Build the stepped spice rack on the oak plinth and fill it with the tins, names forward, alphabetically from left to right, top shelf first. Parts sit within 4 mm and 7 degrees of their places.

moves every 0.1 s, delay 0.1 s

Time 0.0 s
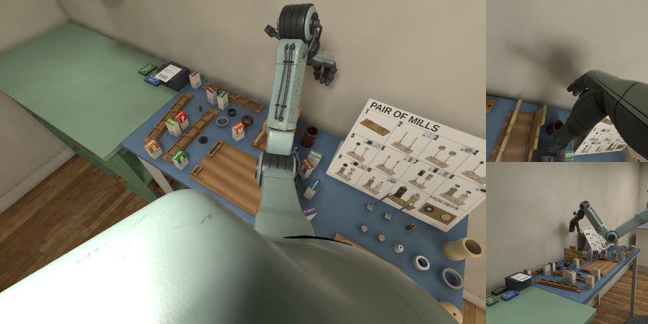C557 R552615401500600500580500560115t519487648i527625649m505626650r484626645e523623324 E554558

hold
R500497500
R500491500e500492500
R500484500e500484500
R500477500e500479501
R500476499e500478502
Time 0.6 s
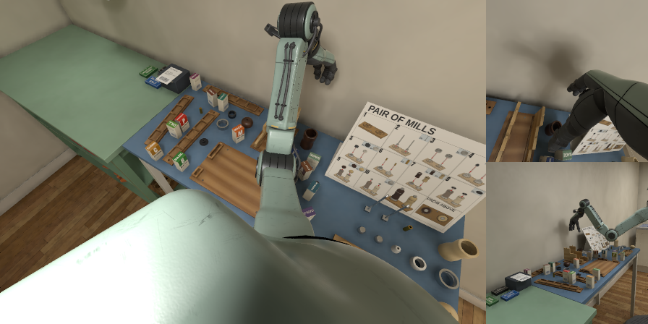C557 R552614401500600500580500560115t519487648i527625649m505626650r484626645e523623324 E554558

R500479499e500480500
R500481500e500480500
R500480500e500480500
R500480500e500480500
R500481500e500481499
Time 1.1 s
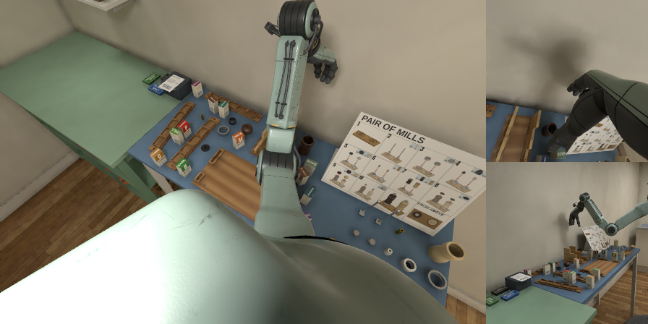C557 R552613401500600500580500560115t519487648i527625649m505626650r484626645e523622324 E554558

R500483500e500482498
R500488500e500485497
hold
hold
R501500500
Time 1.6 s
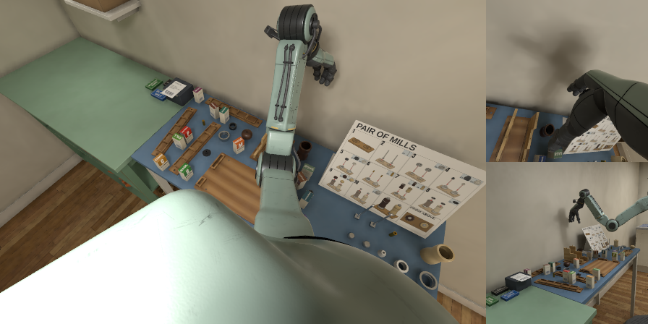C557 R552615401500600500580500560115t519487648i527625649m505626650r484626645e523623324 E554558

hold
hold
hold
B499500495
B497500488
B495500479
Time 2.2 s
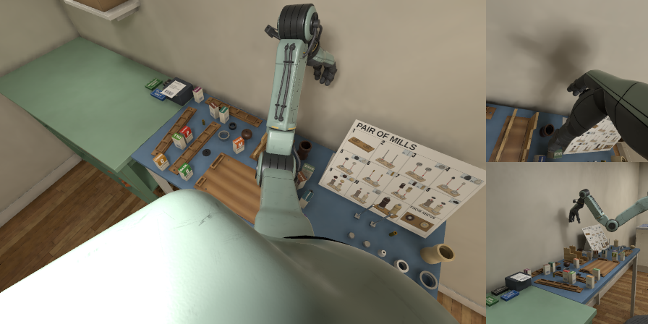C557 R552615401500600500580500560115t519487648i527625649m505626650r484626645e524623323 E554558

B494500471
R501499498 B492500464
B490500457
B489500451
B488501446
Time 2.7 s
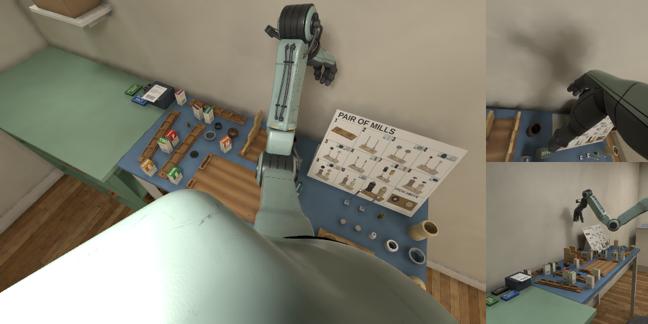C557 R553615401500600500580500560115t519487648i527625649m505626650r484626645e525623322 E554558

B487501442
R501499499 B486501440
B486501438
R500500500 B485501435
R500500500 B485501435
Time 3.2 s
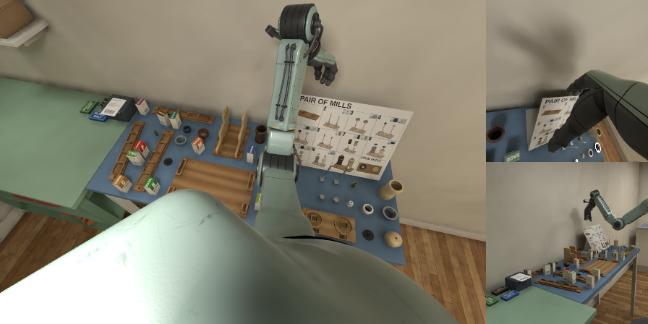C557 R553615401500600500580500560115t519487648i527625649m505626650r484626645e525623322 E554558

B485501436
B486501437
B486501440
B487501444
B488501449
